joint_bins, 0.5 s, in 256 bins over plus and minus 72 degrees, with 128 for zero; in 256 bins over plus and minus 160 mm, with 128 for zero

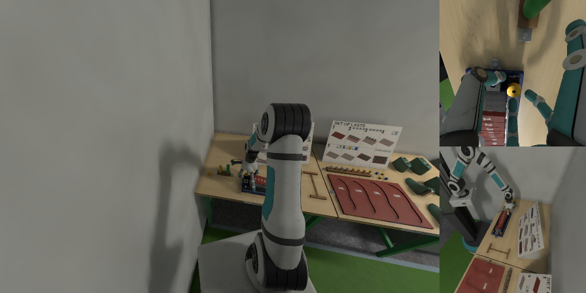R joints 16 34 113 0 33 58, 526 -129 848, 0 0 -100, 29 -96 0, 48, tips 0 -33 146, 111 -36 130, 19 26 146, -18 25 146, -112 -36 130. Torso joints 683. Base. Camera 23 167 1634, 70 -16 -69, -23 -97 0

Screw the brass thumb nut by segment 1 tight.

128 116 129 128 139 128 79 128 128 128 128 128 128 128 128 128 128 128 128 128 128 128 128 128 128 128
